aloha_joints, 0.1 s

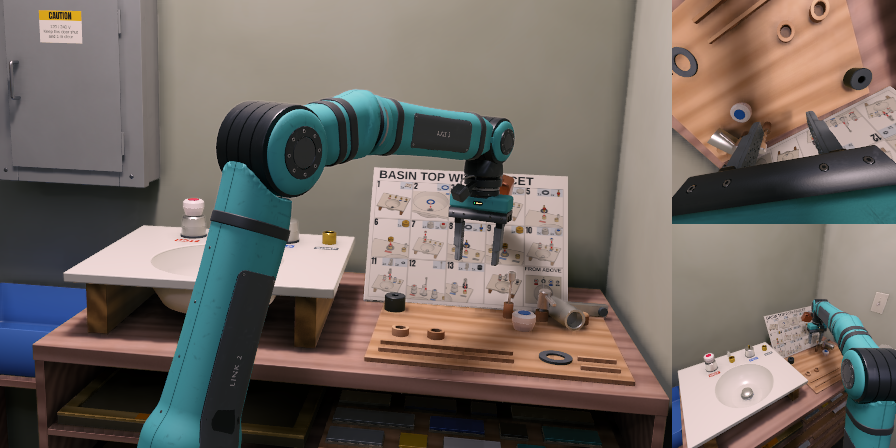R joints 43 14 83 1 83 -16, 606 -496 960, 0 1 -100, 45 89 1, 60. Base. Camera -841 -192 1328, 98 -2 -21, -2 -100 3
[0.742, 0.241, 1.448, 0.012, 1.456, -0.279, 0.55, 0.000, 0.000, 0.000]

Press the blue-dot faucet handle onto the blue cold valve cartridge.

[0.823, 0.281, 1.438, 0.005, 1.420, -0.307, 0.55, 0.000, 0.000, 0.000]
